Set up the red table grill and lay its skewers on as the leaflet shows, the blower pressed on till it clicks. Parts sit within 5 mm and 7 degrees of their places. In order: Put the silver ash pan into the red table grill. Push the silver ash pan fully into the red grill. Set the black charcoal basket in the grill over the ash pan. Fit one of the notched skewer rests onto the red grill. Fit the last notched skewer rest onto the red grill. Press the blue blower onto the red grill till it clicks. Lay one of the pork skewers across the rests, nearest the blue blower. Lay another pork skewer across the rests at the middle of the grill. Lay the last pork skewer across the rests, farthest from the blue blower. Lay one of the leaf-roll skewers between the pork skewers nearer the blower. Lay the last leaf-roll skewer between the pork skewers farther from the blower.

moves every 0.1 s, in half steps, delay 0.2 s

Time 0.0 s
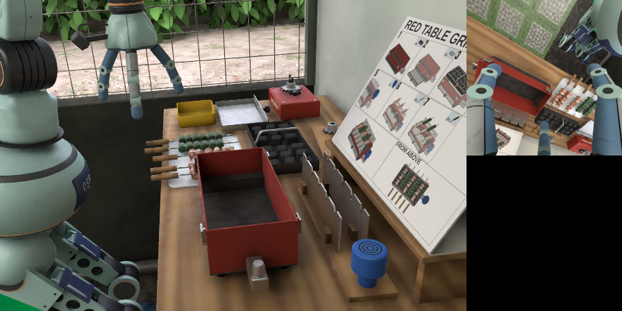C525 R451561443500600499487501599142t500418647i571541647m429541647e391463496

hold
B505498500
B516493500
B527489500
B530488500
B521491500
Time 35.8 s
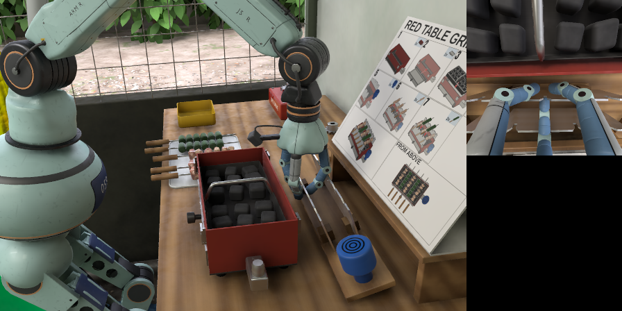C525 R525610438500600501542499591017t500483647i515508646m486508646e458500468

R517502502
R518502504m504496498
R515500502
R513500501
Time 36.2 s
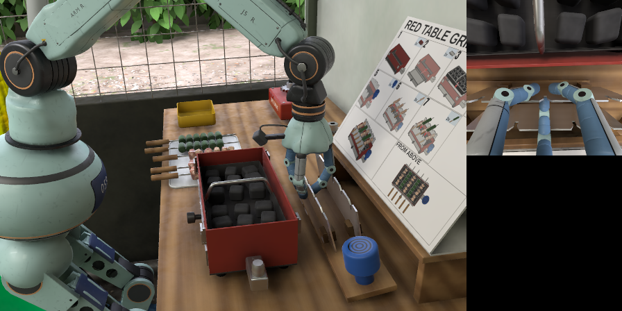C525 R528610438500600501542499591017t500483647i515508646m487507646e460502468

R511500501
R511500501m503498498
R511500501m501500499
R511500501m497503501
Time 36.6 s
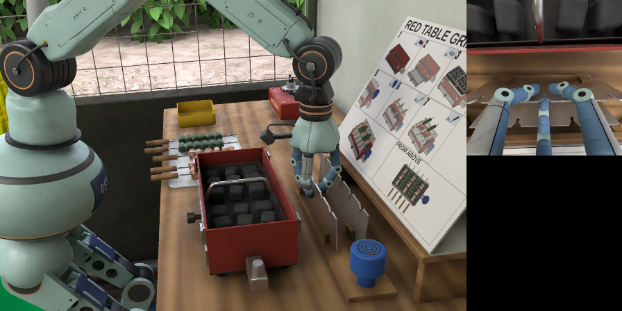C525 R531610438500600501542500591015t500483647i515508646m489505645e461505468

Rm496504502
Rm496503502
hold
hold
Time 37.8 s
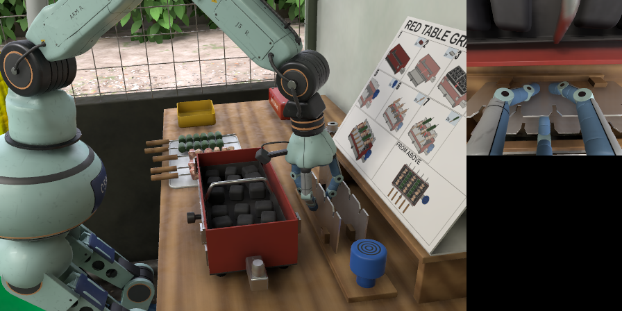C525 R531616434513599502540493592018t500483647i515508646m486508646e460503465

hold
R500500500
hold
hold
R496500499
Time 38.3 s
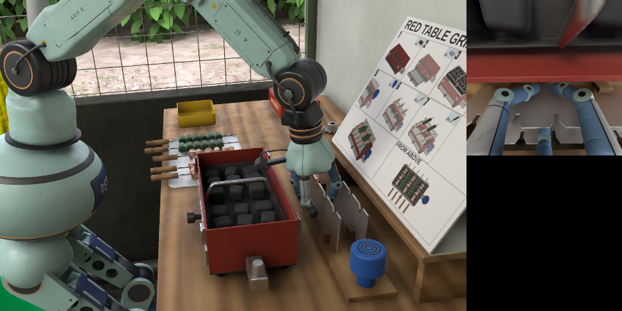C525 R531618435514599502539493592018t500483647i515508646m486508646e460505465

R491500498
R489498499
R487500499
R487500499
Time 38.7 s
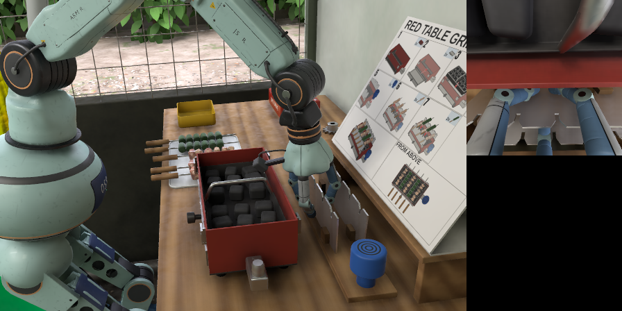C525 R530618434514599502539493592018t500483647i515508646m485509647e460504465

R487500499
R485500498m505497498
R485502498m507496497
R485502498m510495496
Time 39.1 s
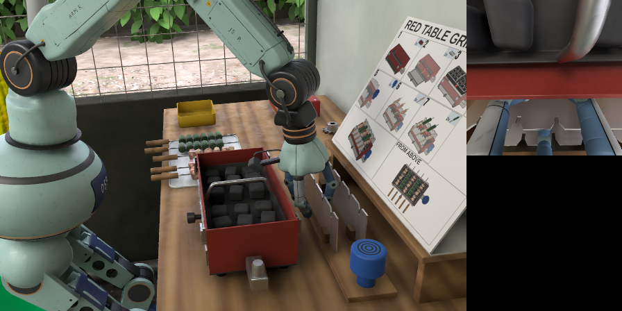C525 R528618434514599502539493592023t500483647i515508646m479512649e459502465

R487502497m511494496
Rm513493495
R494500500m513492495
Rm514492494
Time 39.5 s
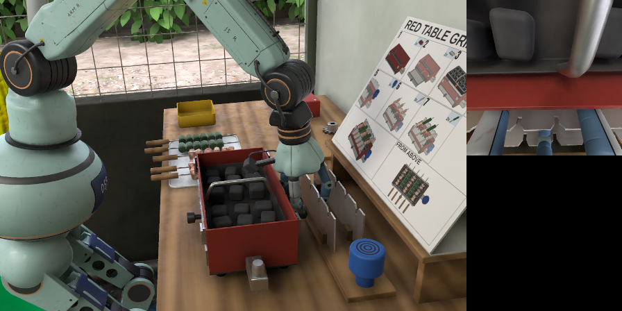C525 R526618434514599502539493592023t500483647i515508646m479513649e458501465

Rm513492494
Rm512493494
hold
R498500499
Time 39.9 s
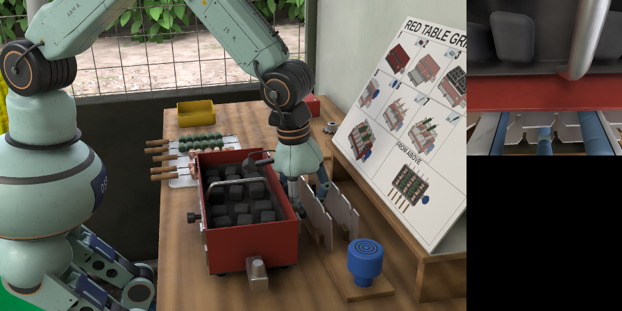C525 R526618434514599502539493592019t500483647i515508646m485509647e458501465

hold
Rm507496496
hold
Rm504497498
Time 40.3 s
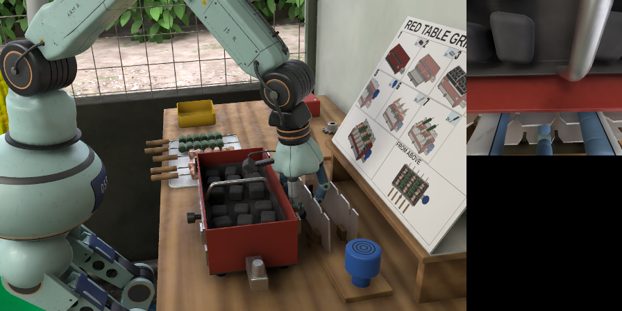C525 R526618434514599502539493592015t500483647i515508646m489507645e458501465

Rm503498498
Rm502499499
Rm501499499
R504498501m500499500
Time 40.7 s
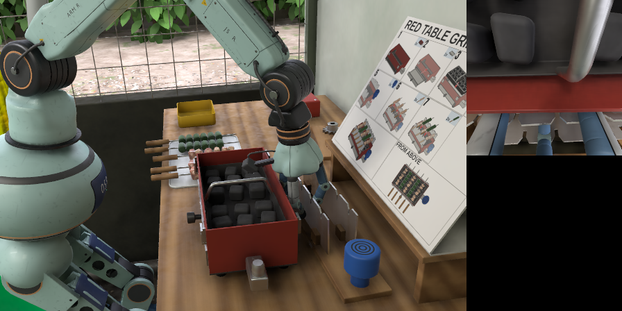C525 R525618434514599502539493592015t500483647i515508646m490506644e458501465

R512496505500498500500m499500500
R515486510498496501500m497501501
R512474513499496502500m496503502
R508468514500498506500
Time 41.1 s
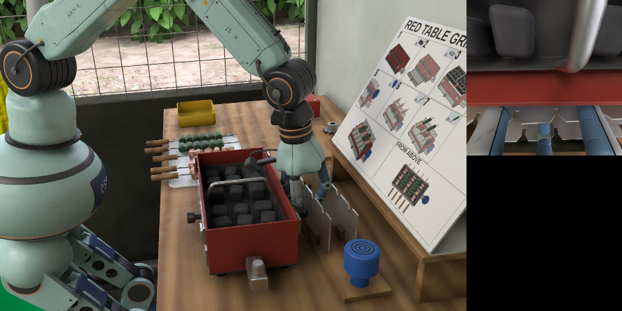C525 R527618434514599502538493592015t500483647i516507646m489506644e458502465

R508472514499498511500i498502500
R507478512498500515500
R506482509498500517500i497502500
R503488505499500513500t500502499
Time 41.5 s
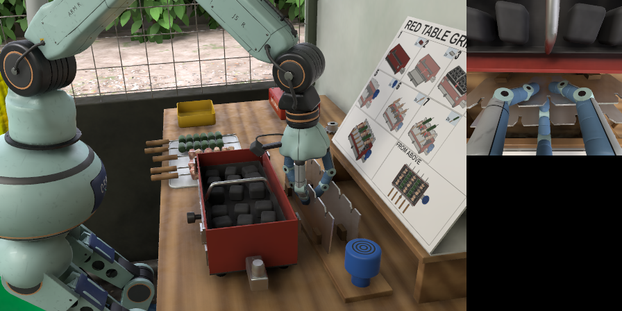C525 R528612437508600501537496593019t500482647i516508647m486508646e458500467

R501494504500500506500
hold
Ri498501499
R502500499t500500501i498501499
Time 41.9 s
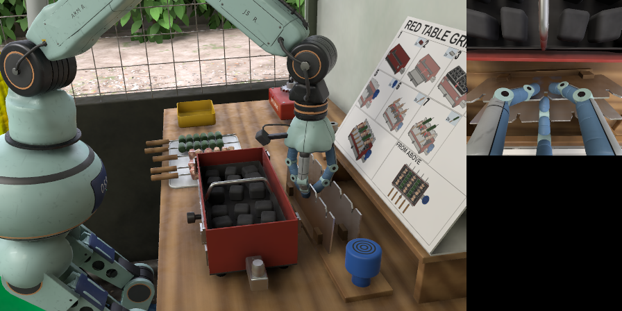C525 R528610438500600500538500593018t500483646i515509647m486508646e460502468

hold
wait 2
R496500501500496500500t500502499
R494500502500494500500t500509496i490494495m509495495
Rt500516492i482488489m518489489
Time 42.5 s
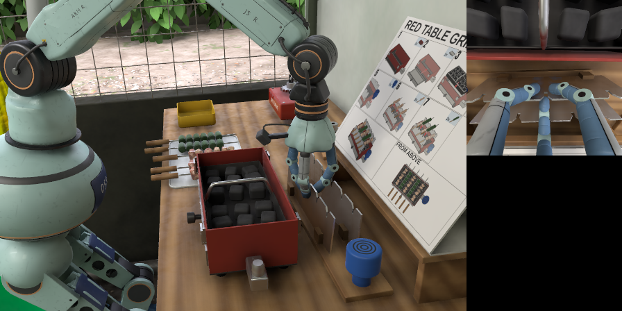C525 R528610438500600500537500593017t500483647i514509646m486508646e460503468

Rt500521487i475484481m526485481
R499498498t500518489i478488483m524486481
R500494500m524486481
R500478500
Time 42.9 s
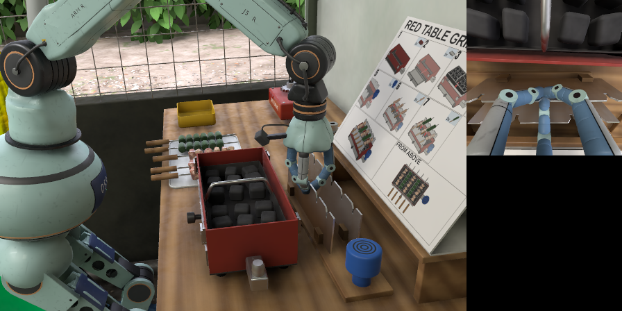C525 R528610438500600500535500594000t500493643i506502642m492505643e460502468

R498458501t500517489
R489432499
R479412497
R470404496
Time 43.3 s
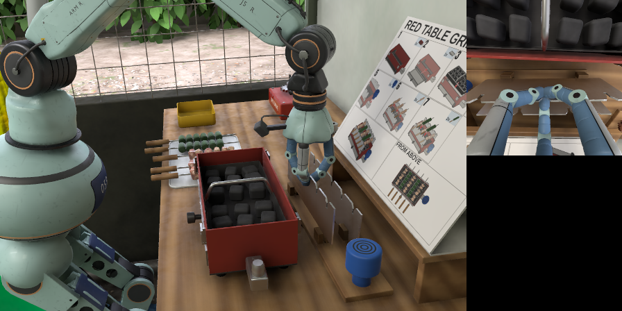C525 R527603438500600500535500594000t500493643i506502642m492505643e458500469

R461404494
R442418491
R421444490500502500500
R404472489
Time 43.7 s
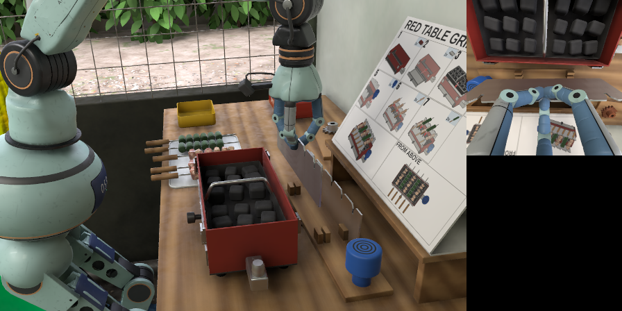C525 R520583437500600500535500594000t500493643i506502642m492505643e449489471

R396492484501502502500
R392502483501504502500
R394504485
R395508487
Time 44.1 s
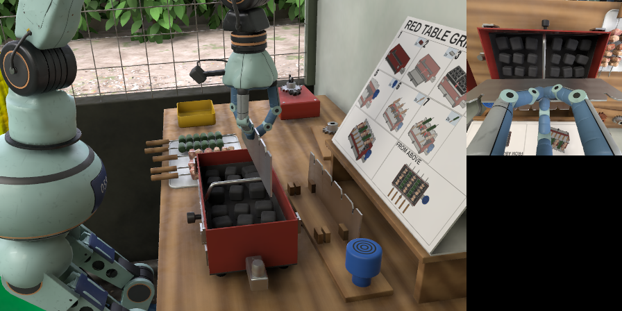C525 R499578434501600500537500593000t500493643i506502642m492505643e434477475

R401512487499502502500
R429522490
R457528493
R481520497
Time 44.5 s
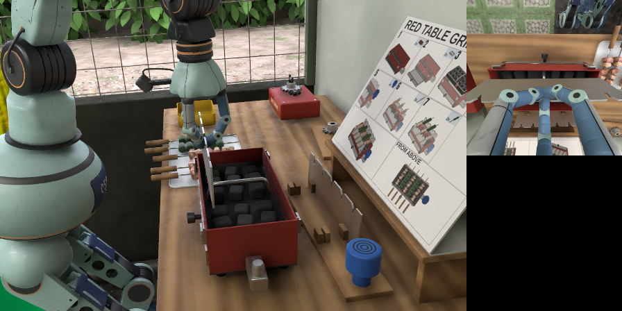C525 R477580431501600500538500592000t500493643i506502642m492505643e422470478

hold
hold
hold
hold
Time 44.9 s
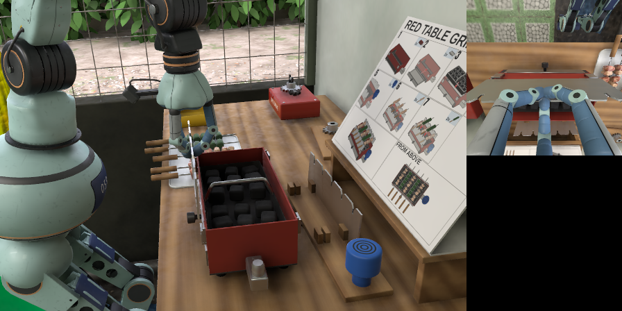C525 R473584431500600500538500592000t500493643i506502642m492505643e421470478

R501508502503502497500
R501516504505502497500
R503516503503500497500
R505514505
R509510504
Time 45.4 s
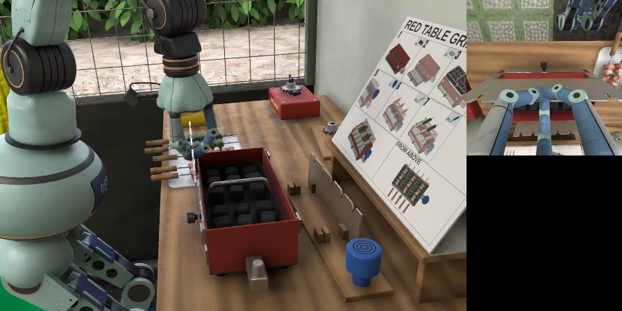C525 R473586431501600502539498592000t500493643i506502642m492505643e422470477

R511504501
R508504498504500501500
R504506493508500500500
R502506491506500500500
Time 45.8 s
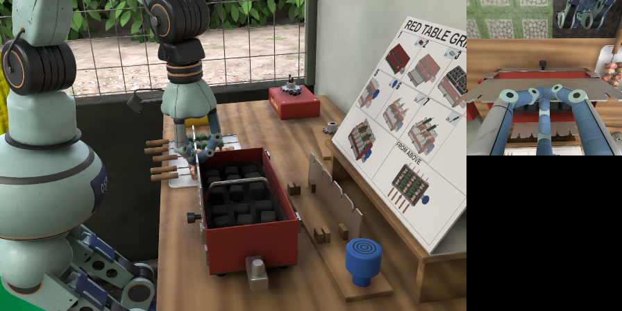C525 R475588432502600502539497592000t500493643i506502642m492505643e423471476

R500504494
R499504498496500499500
R499508502491500498500
R497512505
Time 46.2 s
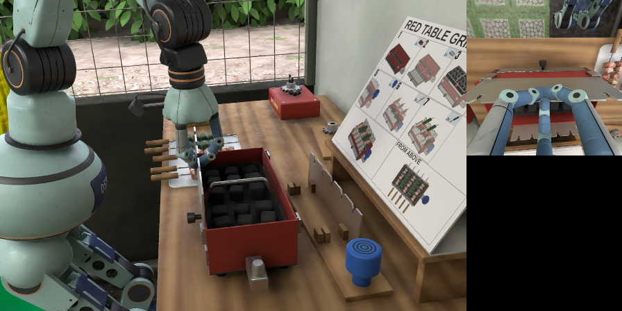C525 R475589430501600506539494592000t500493643i506502642m492505643e425472473

R495516505498500499500
R496518501
R498518501
R500510500
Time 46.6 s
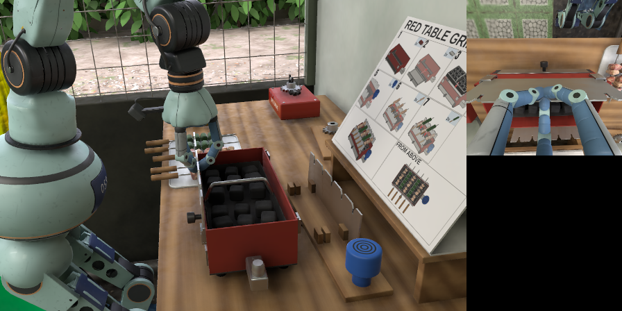C525 R475592431502600502539497592000t500493643i506502642m492505643e425472474

hold
hold
R500504500t500509495i489494493m513492492
Rt500499500i499500500m501500500
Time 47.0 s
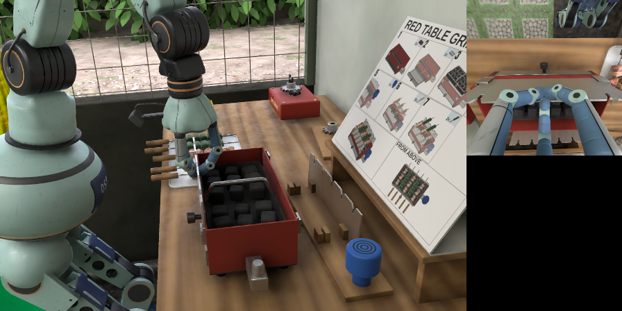C525 R475594431502600502539497592000t500493643i506502642m492505643e426473473

Rt500498500i502501500m499501500
Ri501501500
R500502500
hold
R500488500
R500466500
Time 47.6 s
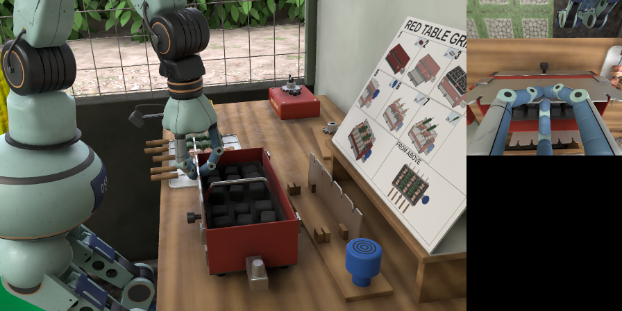C525 R475595431502600502539497592004t500490643i507503642m490507644e426473473

R511448501m501499499
R528438503t500499500i501500500m501499500
R556456508501502502500t500496502i504502503m498501502
R586492512501504502500t500495502i505504503m496502502
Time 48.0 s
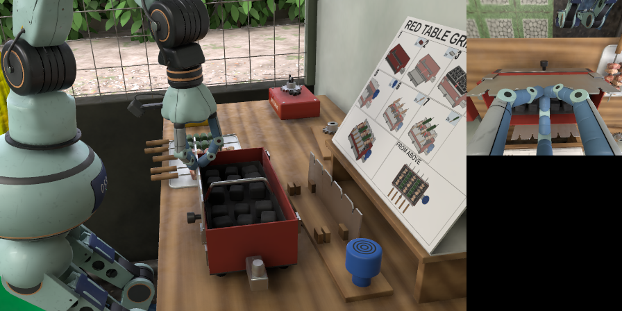C525 R475588431502600502539497592003t500490643i507503642m491506643e424471475

R603520514502518499500t500495502i505504503m496502502
R605528513503536497500i504503502m497501502
R605526513503550497500t500498501m498501501
R606526515505558497500
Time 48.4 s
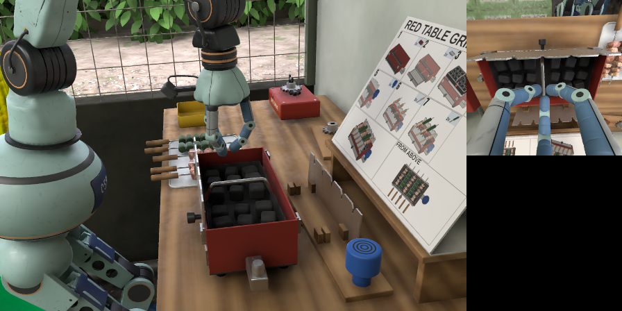C525 R492584433501600502545497589012t500486645i512506645m488508645e431475474

R606528515505562495500t500499501
R606528515502562493500m499500500
R607526515502564493500
R606526515502562493500
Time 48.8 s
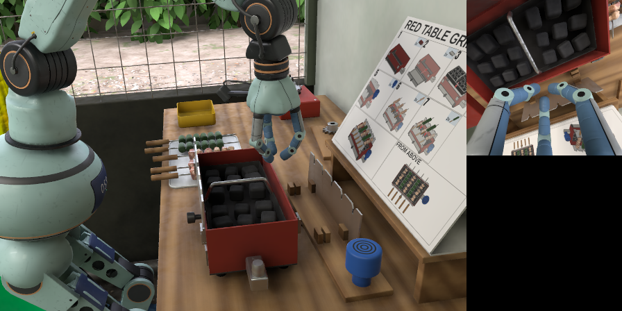C525 R515590437505600504576494564017t500483646i514508646m486508646e445486470

R588530512502552493500
R560534507503536495500
R532526504501520496500
R513514501
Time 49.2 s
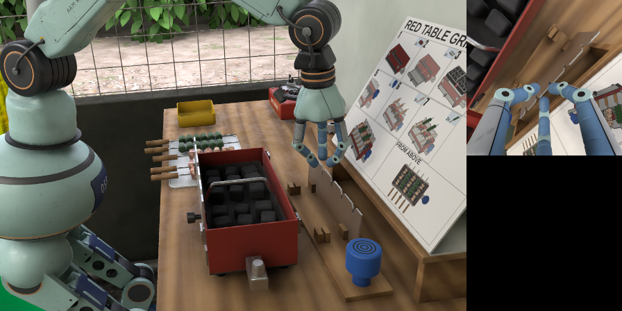C525 R537596440510599503596490525017t500483647i514508646m485508646e457499469

R502502499499502498500
hold
R500500500
hold
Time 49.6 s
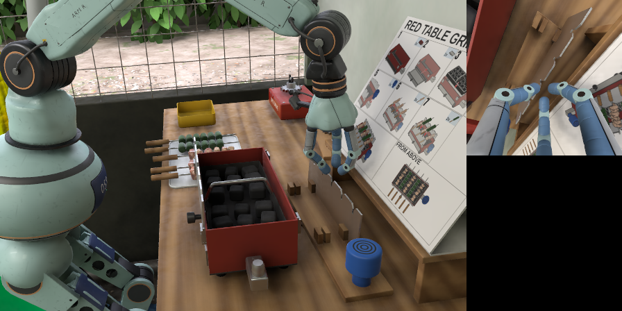C525 R541599440512599502598488517017t500483647i514508646m485508646e460502469

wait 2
R502514499498500509500
R502530501497500519500
R503540503496500518500
R502538501499502511500t500501500
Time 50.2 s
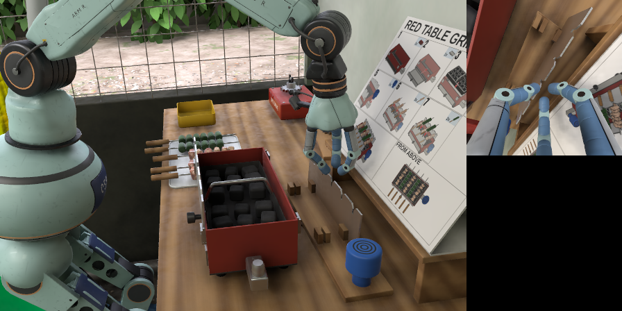C525 R541600440510600502598490516017t500483647i514508646m485508646e461504469

R498532501499502504500t500507497i492496496m508496496
R498526501t500502500i498500500m502499500
R500516500t500508496i490495495m510494495
Rt500498501i503501502m497501502
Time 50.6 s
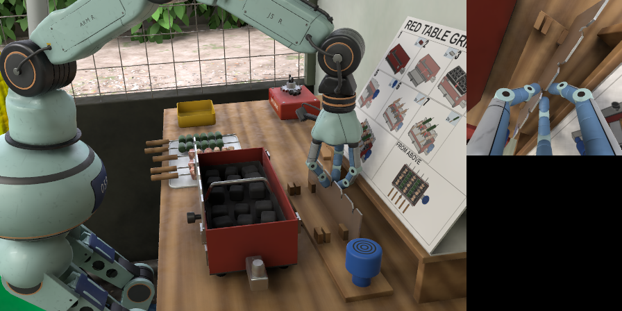C525 R541608441500600500599500516014t500485646i513507645m487508646e466512468

Rm497502502
Rt500496502i506503503m499500503
Rt500498501m502499501
Rm504498500
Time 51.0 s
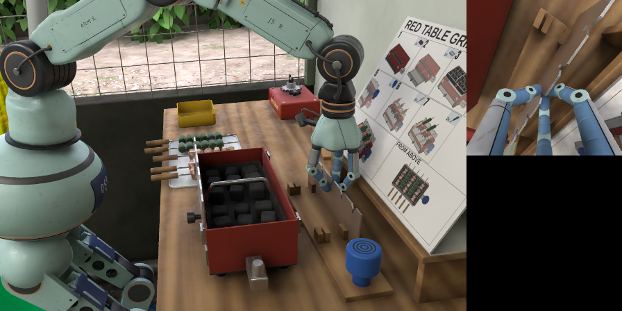C525 R541610441500600500599500516010t500486646i511506645m489506645e467513468

Rm505497500
hold
Rm505497500
Rt500506498i493496497m506496496
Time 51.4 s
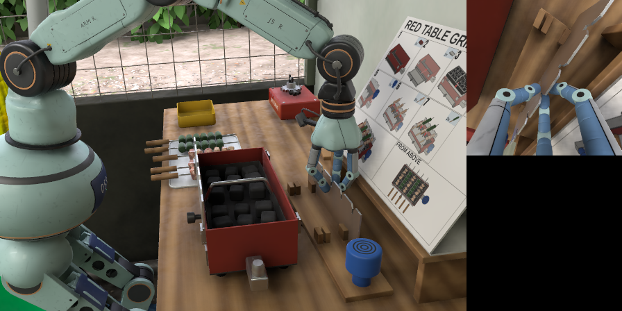C525 R541610441500600500599500516011t500485647i514508647m492505647e466513468

Rt500516492i481489489m517490487
Rt500500501i497498500m501499500
Rt500498501i499500502
hold
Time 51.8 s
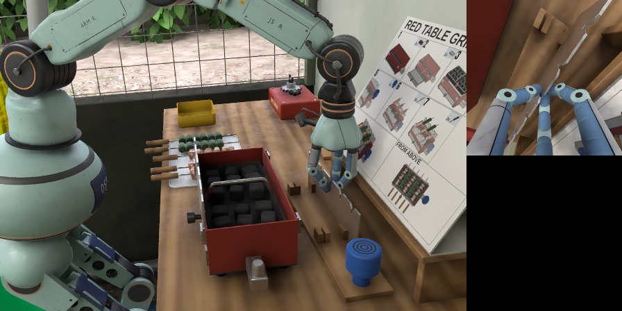C525 R541611440500600500599500516001t500488646i509505645m497502645e466513468

Ri496498500
Ri495497500
Ri495497500
Rt500508496i490495494m510495494
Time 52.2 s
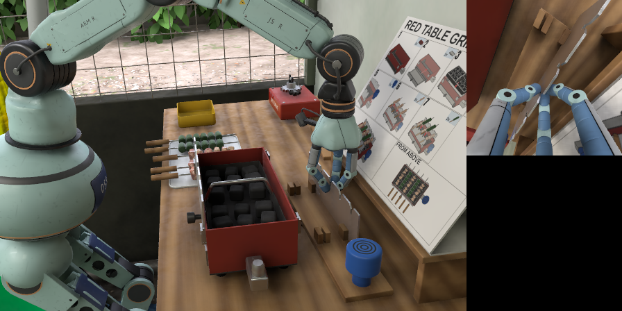C525 R541610441500600500599500516004t500485647i509505647m496502647e466513468

Rt500518491i480489484m521489484
Rt500525485i471484473m530483473
Rt500524485m530483472
R500496500i471485475
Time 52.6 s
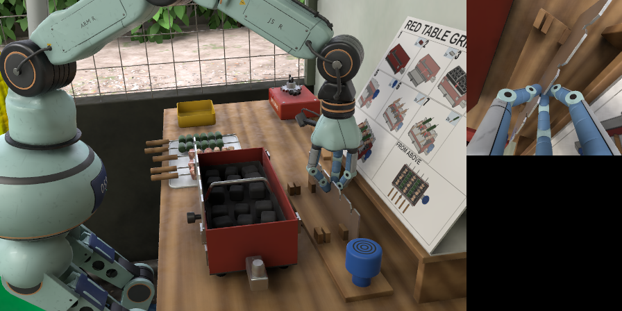C525 R541611440500600500599500516000t500488646i507503647m496502647e466513468

R500482500m530483473
R498464501
R482450496
R463442493
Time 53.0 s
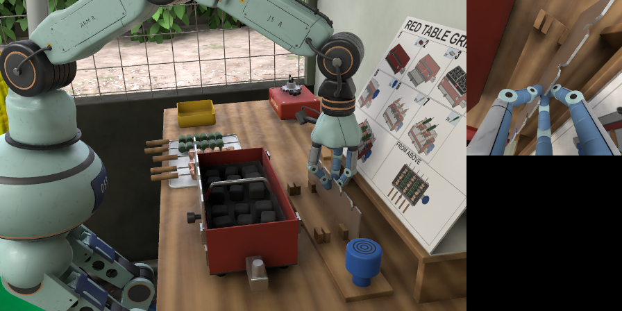C525 R541608441500600500599500516000t500489646i506502646m496502646e466512468

R445436490501502502500
R433438489501504502500
R428442488
R432448487500502500500
